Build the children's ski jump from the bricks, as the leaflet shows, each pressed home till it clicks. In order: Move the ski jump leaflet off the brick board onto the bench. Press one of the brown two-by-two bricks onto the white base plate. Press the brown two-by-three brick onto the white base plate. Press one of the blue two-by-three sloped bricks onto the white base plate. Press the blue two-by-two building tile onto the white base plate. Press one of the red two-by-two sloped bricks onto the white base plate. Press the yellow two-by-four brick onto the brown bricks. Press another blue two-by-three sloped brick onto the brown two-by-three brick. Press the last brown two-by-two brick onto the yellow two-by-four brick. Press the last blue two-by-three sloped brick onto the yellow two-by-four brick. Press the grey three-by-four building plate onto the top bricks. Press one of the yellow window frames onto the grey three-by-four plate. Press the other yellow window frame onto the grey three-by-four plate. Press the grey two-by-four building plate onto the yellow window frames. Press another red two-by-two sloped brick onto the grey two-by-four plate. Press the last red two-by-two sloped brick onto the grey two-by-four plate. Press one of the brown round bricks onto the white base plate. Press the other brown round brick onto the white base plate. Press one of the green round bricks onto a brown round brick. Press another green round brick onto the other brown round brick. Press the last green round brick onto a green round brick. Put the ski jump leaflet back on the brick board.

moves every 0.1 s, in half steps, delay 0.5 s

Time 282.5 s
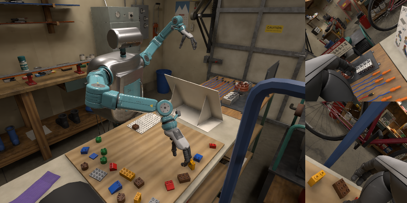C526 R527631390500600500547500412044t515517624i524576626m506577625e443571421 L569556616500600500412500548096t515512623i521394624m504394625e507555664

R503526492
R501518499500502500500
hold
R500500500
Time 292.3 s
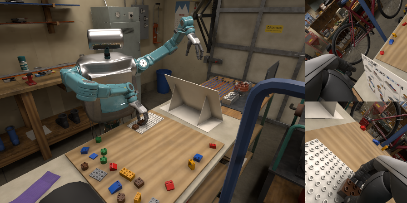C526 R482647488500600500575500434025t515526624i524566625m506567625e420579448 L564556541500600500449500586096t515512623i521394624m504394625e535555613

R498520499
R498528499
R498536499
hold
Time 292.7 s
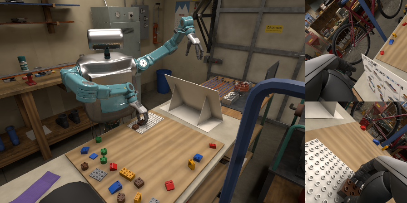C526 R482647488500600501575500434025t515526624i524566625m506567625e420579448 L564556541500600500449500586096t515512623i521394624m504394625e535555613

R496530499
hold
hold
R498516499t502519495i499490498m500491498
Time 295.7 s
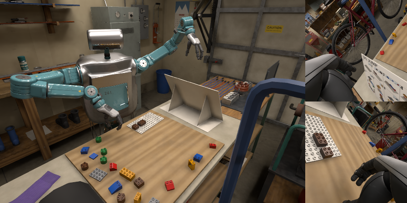C526 R440634452500600500597500476044t515517624i524576625m506576625e345568440 L564556541500600499449501586096t515512623i521394624m504394625e535555614

R443516452499478502500
R467526470499486502500
R487530488
R497520497
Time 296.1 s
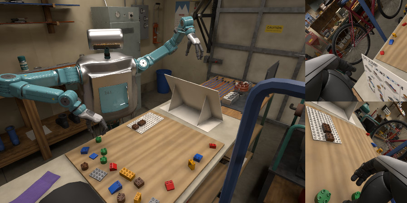C526 R422632437501600500600499496044t515517624i524576625m506576625e327573450 L564556541500600499449501586096t515512623i521394624m504394625e535555613

R500508500
hold
hold
hold
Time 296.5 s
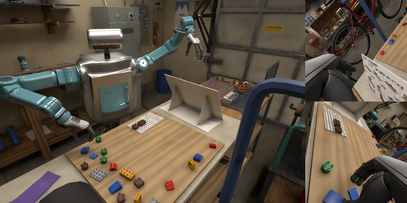C526 R412636428500600501600500508044t515517624i524576625m506576625e324576452 L564556541500600500449500586096t515512623i521394624m504394625e535555613

R498518501
R498538501
R498548499500502500500
R498544499t500503500i500497500m500497500e506500493
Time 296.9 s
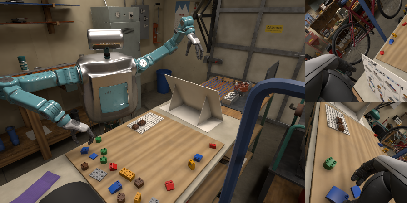C526 R412638428500600500600500509044t515517624i524576625m506576625e324576452 L564556541500600500449500586096t515512623i521394624m504394625e535555613

R498536499t500505500i500495500m500495500e505500495
R500526500i500495500m500495500
R500516500t500504500i500495500m500495500
R500506500t500504500i500495500m500495500
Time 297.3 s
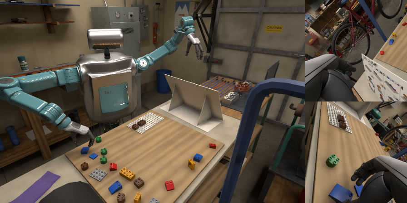C526 R412645428500600500600500508044t515517624i524576625m506576625e325578451 L564556541500600500449500586096t515512623i521394624m504394625e535555613

Ri500495500m500495500
Rt500504500i500495500m500495500
Rt500506499i499497499m500497499
Rt502520494i498491497m500491496
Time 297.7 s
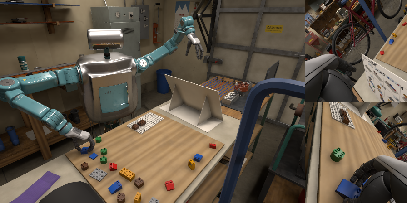C526 R411651428500600500600500508033t515522624i524570625m506571625e326578450 L564556541500600500449500586096t515512623i521394624m504394625e535555613

Rt503533488i498485495m499486493
Rt504536485i498483494m499484492
Rt503536486i498481494m499482493
R505488504500502500500
R512464510500504500500
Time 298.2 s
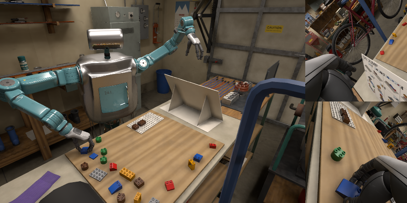C526 R411651428500600500600500508028t515524625i524567625m506567626e326578450 L564556541500600500449500586096t515512623i521394624m504394625e535555613

R530452525500508500500t504536485i497482494
R553460546500514500500
R572474562500520500500
R578482568500524500500e556474464
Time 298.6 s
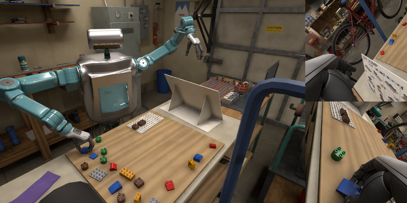C526 R411650428500600500600500508025t515526624i524566625m506566625e326578450 L564556541500600500449500586096t515512623i521394624m504394625e535555613

R582488571501524498500e572472458
R583492574501524498500
R583494574501526498500
R583492572501526498500
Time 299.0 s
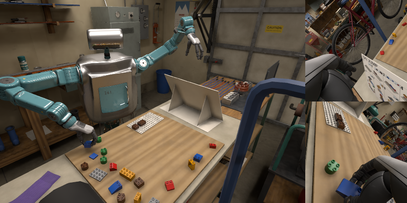C526 R420642435500600500600500500025t515526624i524566625m506566625e330574447 L564556541500600500449500586096t515512623i521394624m504394625e535555613

R583494572502526499500
R583494572502524499500e639504479
R583494572501524498500e649502495
R583494572501524498500e649502509
